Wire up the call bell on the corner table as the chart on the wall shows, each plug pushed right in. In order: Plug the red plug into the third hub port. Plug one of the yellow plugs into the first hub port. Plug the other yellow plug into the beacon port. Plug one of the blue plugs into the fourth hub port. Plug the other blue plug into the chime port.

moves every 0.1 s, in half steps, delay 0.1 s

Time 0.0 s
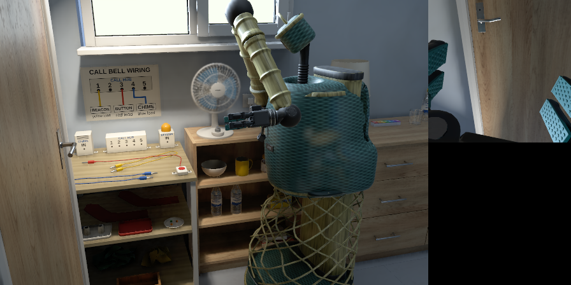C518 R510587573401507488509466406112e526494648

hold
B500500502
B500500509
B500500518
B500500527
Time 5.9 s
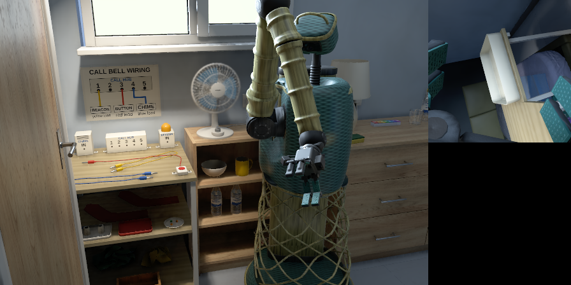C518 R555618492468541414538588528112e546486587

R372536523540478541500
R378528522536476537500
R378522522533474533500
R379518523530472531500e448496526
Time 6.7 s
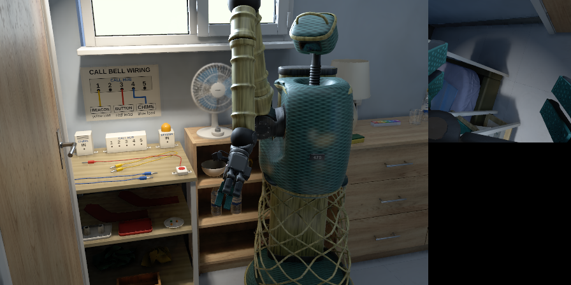C518 R502630503473564428472566570112e523485598

R398522549525474524500
R403524556525476524500
R407524563527478523500
R416524566527480520500e481502515
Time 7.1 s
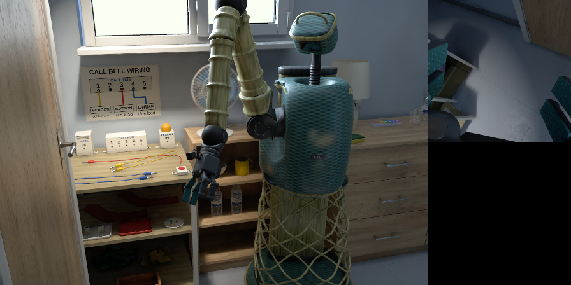C518 R480635515474573436448545572112e513486604

R423524569526480519500e482504512
R426524569525482517500e479504511
R429524570526484514500e479504511
R440522565523484514500e484504508
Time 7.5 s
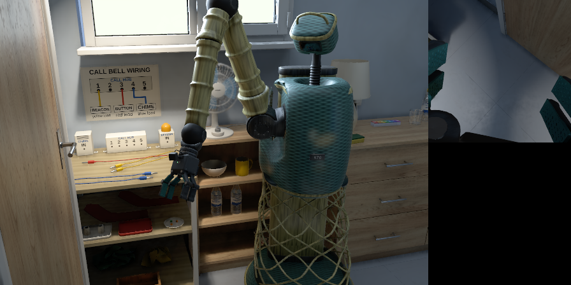C518 R462641531474581448432523569112e506487608

R449518561522486512500e485504507
R456516557520488509500e489502505
R461516554517490508500e489504502
R467514545514492507500e492504503
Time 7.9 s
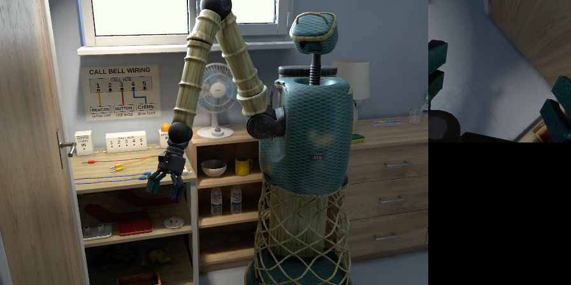C518 R451645545473586458423507563112e501488611

R475510538512494504500e496502500
R482506528509494503500e497502499
R489504519507496503500e499500498
R493502512e501500497
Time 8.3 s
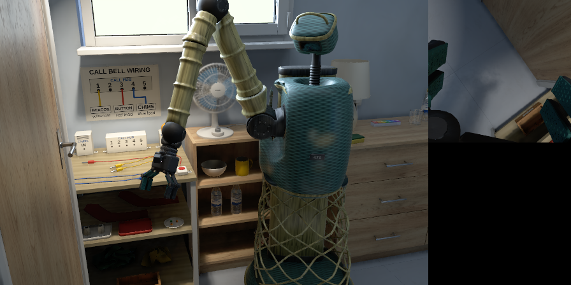C518 R446647552472589463419499559112e500488612

R496500505503500501500e502500496
Re502500496
hold
hold
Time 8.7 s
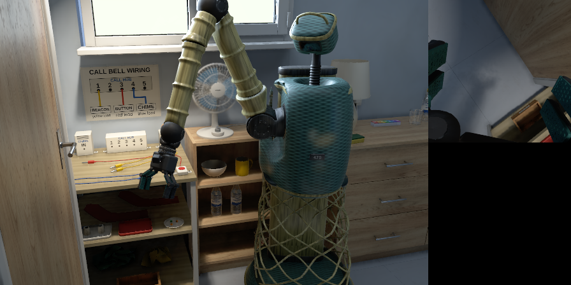C518 R445648554472589465419498559112e500488612

B501500501
B508500501
B520500500
B533500499
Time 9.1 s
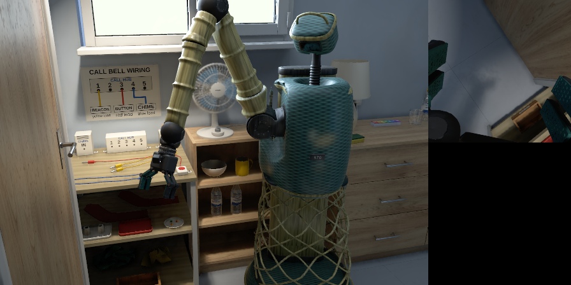C518 R445647551472589464419498559112e500488608

B544500499
B552500499
B558500499
B561500500
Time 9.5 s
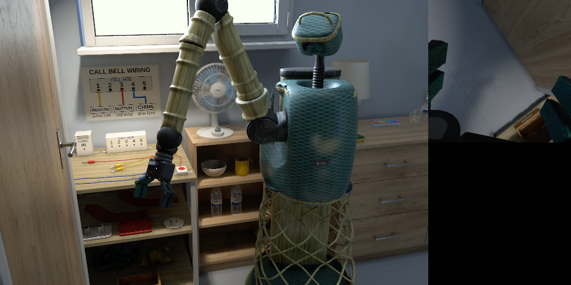C518 R444647531472589465419498559112e499488586

B562500500
B559500500
B552500499
B542500499
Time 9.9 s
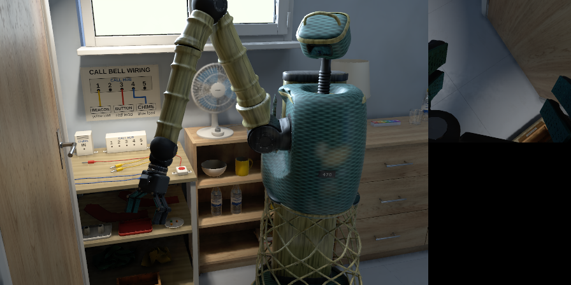C518 R443648505472589465419498559112e497488561

B531500500
B517500500
B507500499
B504500495
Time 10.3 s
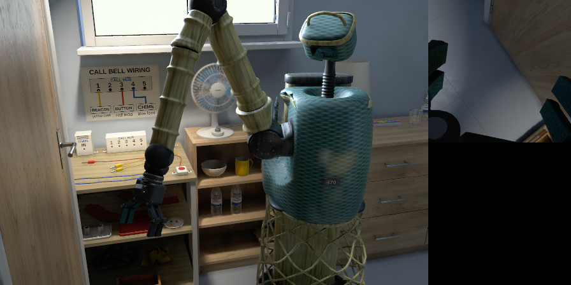C518 R442648494472589465419498559112e497488552

B506500489
B509500483
B513500477
B516500471
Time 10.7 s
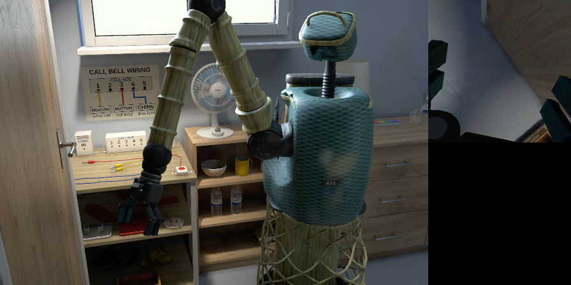C518 R438648497471589466422498562112e495488553

R501500502 B520499464
B524499459
R498500501 B527499455
B530499449
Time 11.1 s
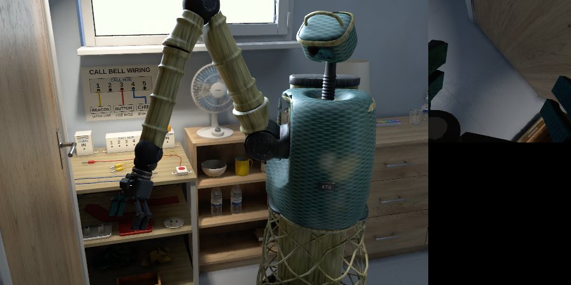C518 R427648507467589469429498570112e489488557

B533498444
B535498439
B538498436
R502498501 B541497433
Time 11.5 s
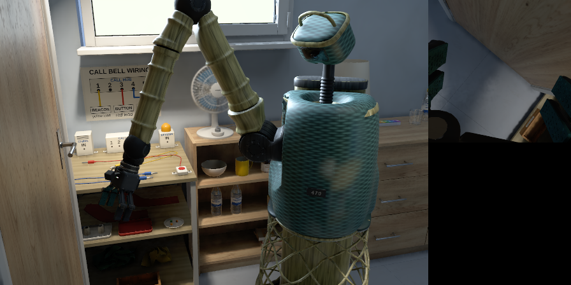C518 R412648525462589475443498582112e482488563

B543497427
R499500502500502500500 B544497426
B546497423
B548496420
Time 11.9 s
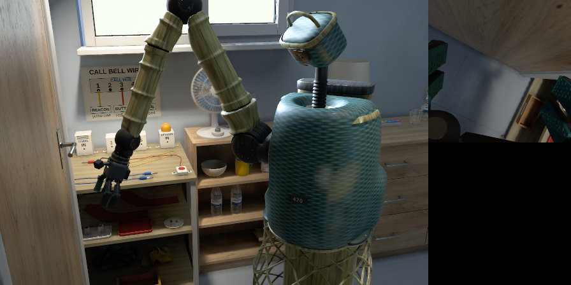C518 R398647551458589485463498593112e475488573

B548496419
B549496418
B549496418
B550496417
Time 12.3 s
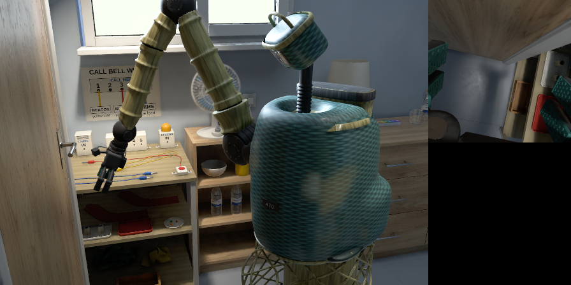C518 R390647583455589496487498599112e470488585

B551496416
B550496417
B549496418
B547496420
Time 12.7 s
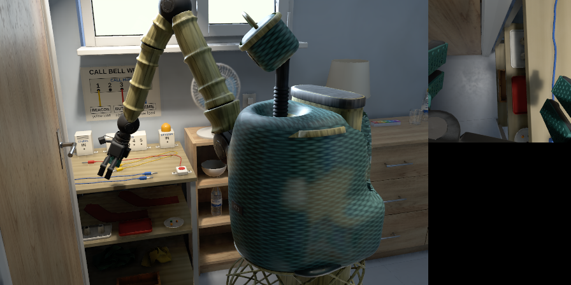C518 R390648616456589508513498599112e467488598

B547496420
B546496423
B545496426
B543496430
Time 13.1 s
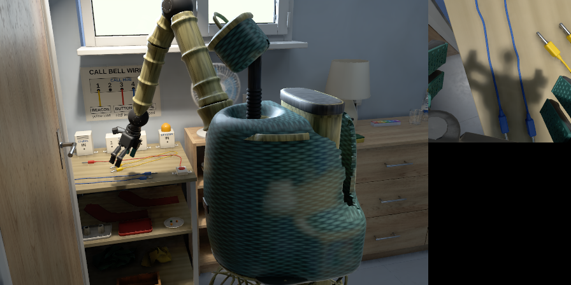C518 R398648647459589518537498593112e469488610

B541497433
B538497437
B535497440
B533497445
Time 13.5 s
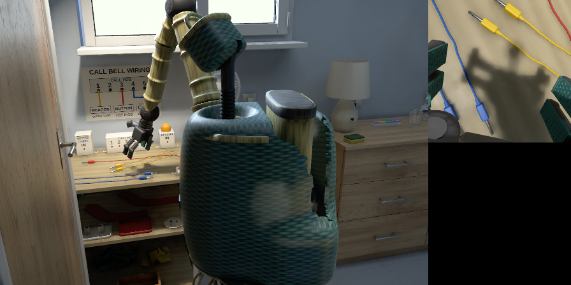C518 R410647671464589526555498583112e472488620

R499500498 B531497451
B527498457
R499498498 B523498464
B521498468
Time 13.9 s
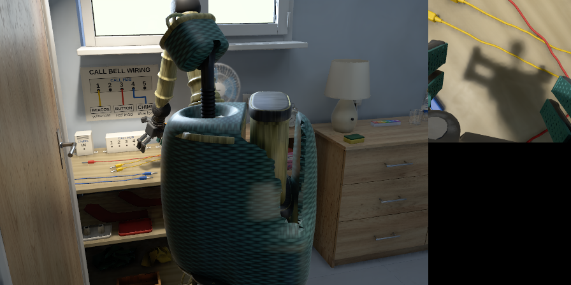C518 R423648687468589532568498574112e475488627

R500498497 B518499474
B514499481
R499500499 B510499484
R499498499 B506499489
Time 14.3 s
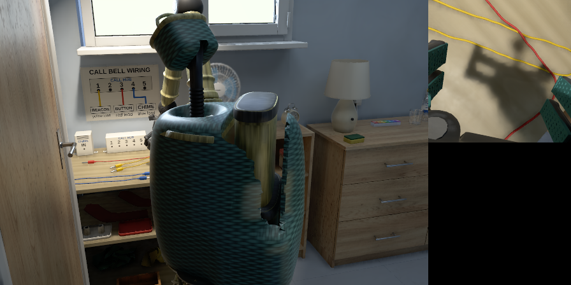C518 R429648694471589534573498568112e476488630

B503499494
hold
hold
R501500499500498500500
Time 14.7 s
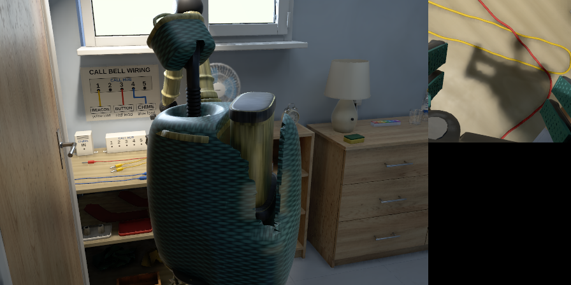C518 R430647695471589534574498567112e476488630

hold
hold
hold
hold
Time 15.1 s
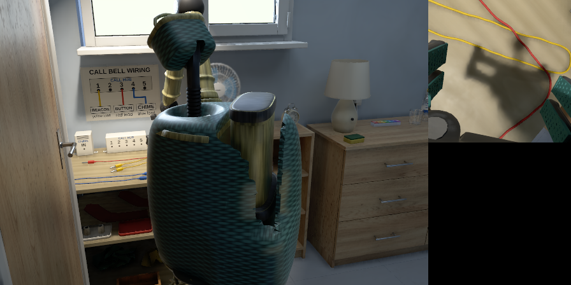C518 R430648696471589534574498568112e477488630

R482500498501494499497 B500500500
R460502497504488496490
R432506496510480493500
R410506496513472490493
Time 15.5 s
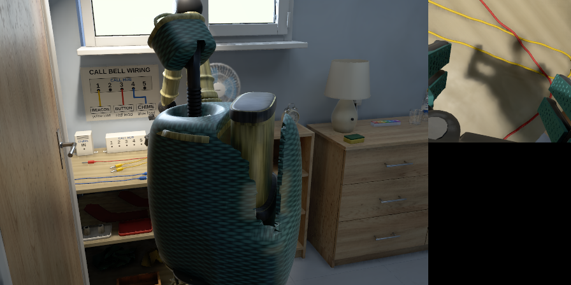C518 R425648695471589534569495572102e468489629

R394506495514466489500
R390506493514464489492
R386506495514464489500
R385508495514464489493
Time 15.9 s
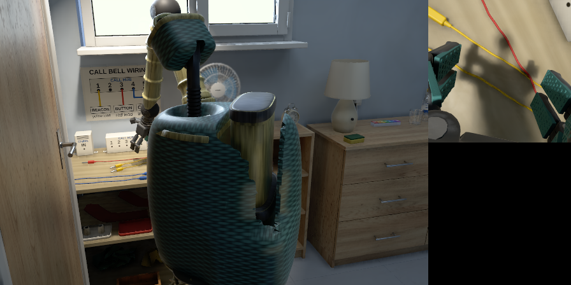C518 R401650695470588536548481586087e448494624

R385508495517464489500
R388506495517464489492
R385506495516464487500
R387506496514464489493
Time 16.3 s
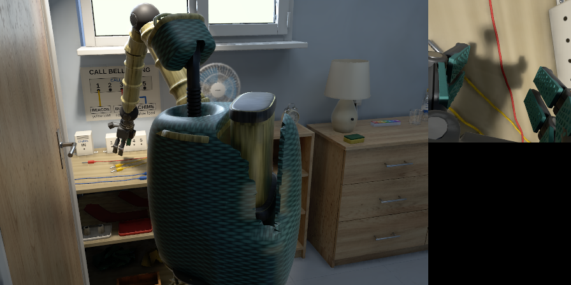C518 R376651694468587538521467592072e431500620

R393506496514466489500
R401504496516470490500
R424502496513476493500
R451502495507484496500
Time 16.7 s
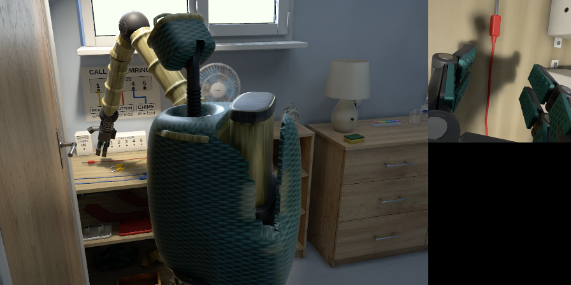C518 R353653694467586540495457590064e421507620

R480500500
R494498500501498501497
hold
hold
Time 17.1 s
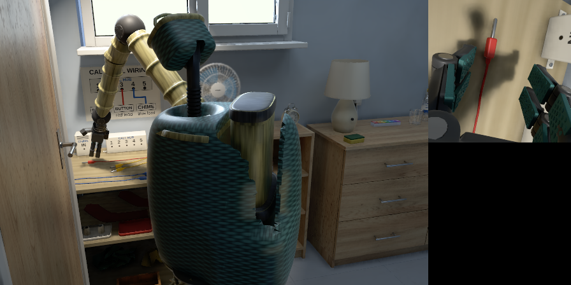C518 R349653694466585540490455589061e420508620

hold
hold
hold
R500498500
hold
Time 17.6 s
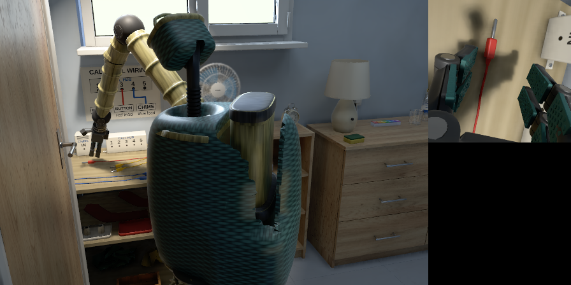C518 R349653694466585540490455589061e420508620

R499504501497500497496
R496508501492500491500e550506585
R494510506486500489489e574516624
R493512510482500484500e572532631
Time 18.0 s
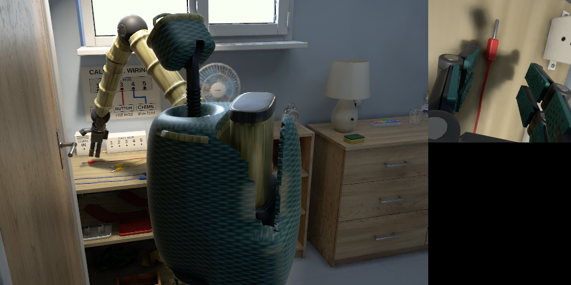C518 R348654694470588536488459590054e429509635

R490516507479498481500e554544615
R486518506476498479490e536556599
R484524510469498474500e513574593
R484530513466498471493
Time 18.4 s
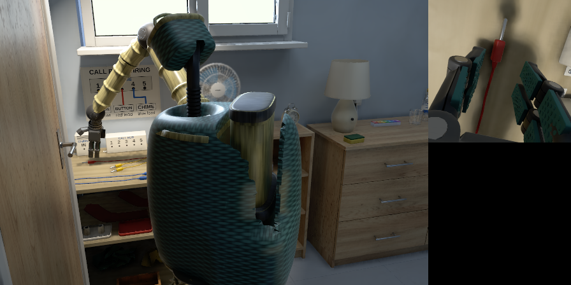C518 R346658696484596521483477596038e437521657

R486532511471498476500
R491532506479500481500
R496528501489500491500
R497522497494500497500
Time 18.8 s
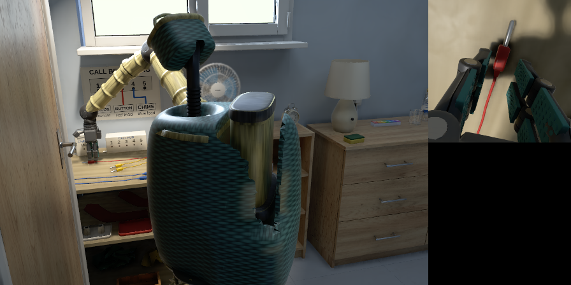C518 R344666698500600501480499598032e434535667

hold
R500502500500500500497
hold
hold
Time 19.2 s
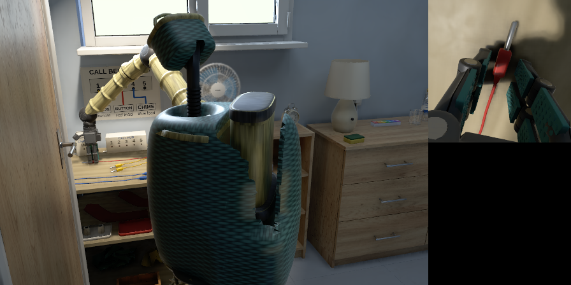C518 R343668698501600499480501598028e433537668

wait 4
R500498497
hold
R500498497
hold
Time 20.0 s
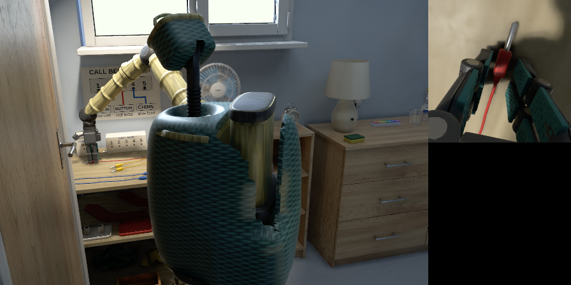C518 R343668698501600500480501598029e433536668

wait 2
R500502500
R500506500
R500508497
R500508497
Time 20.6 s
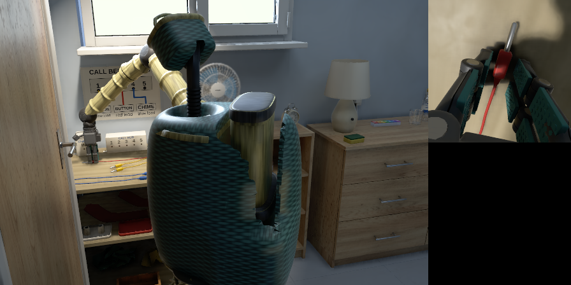C518 R343669698501600499480501598029e433537668

R500508500
R500508500
R500500500
hold
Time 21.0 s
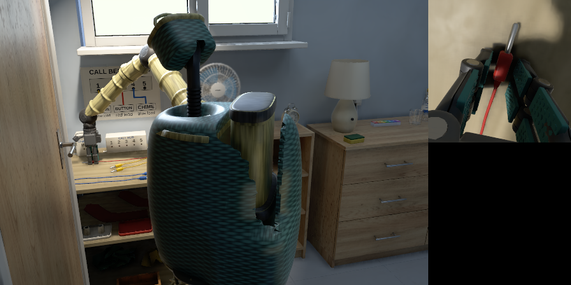C518 R343670698501600500480500598028e432537668

hold
hold
R500500497
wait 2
R504498499501498501500
R507496499501494501472
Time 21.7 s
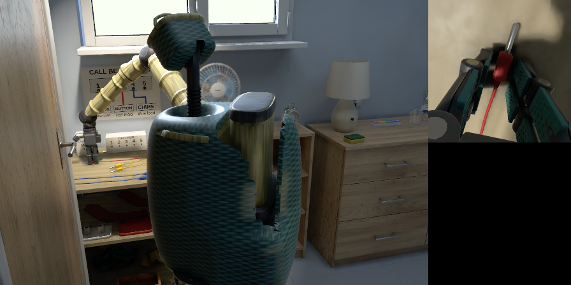C518 R343670698500600500480500598028e433537668

R506494500
R503496500
hold
hold
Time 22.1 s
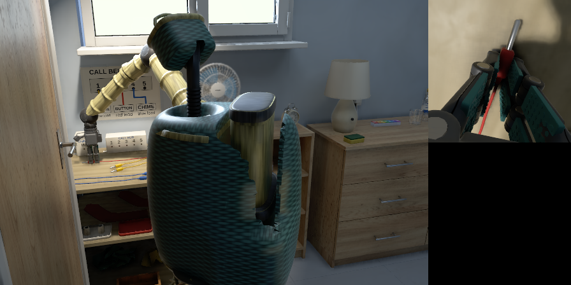C518 R344669698500600500478500598013e434536668

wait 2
R497484500
R494464497501502501500
R490440496504510507500
R487426496507518513500
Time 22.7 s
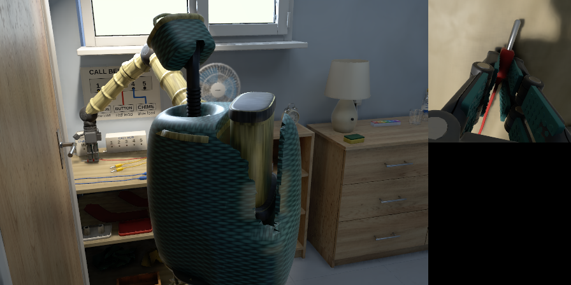C518 R343665698499600501479499598013e436532666

R489424497510532521500
R497434500510544527500
R521458504507550527500
R544486510503554523500
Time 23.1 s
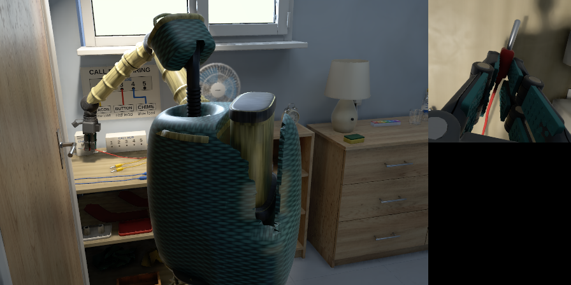C518 R342649698483598510507491599013e442518656

R554502515498556521500
R555506516496556521500
R558506516494556520500
R559506515493556521500
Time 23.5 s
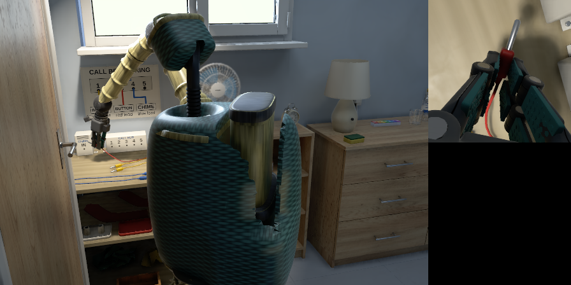C518 R354650701472594518549497587013e445509648

R559506515491556523500
R559508518490554518500
R562514526483550503500
R563522533475546488500
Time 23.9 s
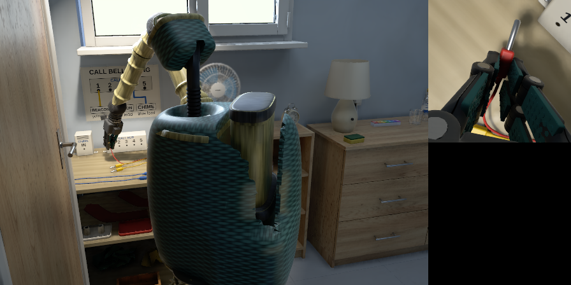C518 R367651705468592524579512560013e447506645

R560528536471542476500e493522527
R555528539471536467500e477534528
R541524539476526470500e469538528
R526522538482518476500e470540529
